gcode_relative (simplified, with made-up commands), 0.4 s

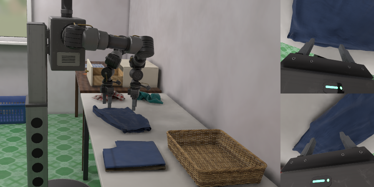R 470 -17 87, 0 0 -100, -38 -93 0, 80. L 312 72 83, 0 1 -100, 16 -99 -1, 81. Base. Camera -114 -1879 666, 31 92 -24, 95 -30 6

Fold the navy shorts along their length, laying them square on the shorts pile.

T1 G91 G1 X11.7 Y34.0 Z-15.1 A0.3 B0.2 C9.4 S80.0
T2 G91 G1 X-1.0 Y-24.1 Z-13.6 A0.2 B0.1 C-12.2 S80.7
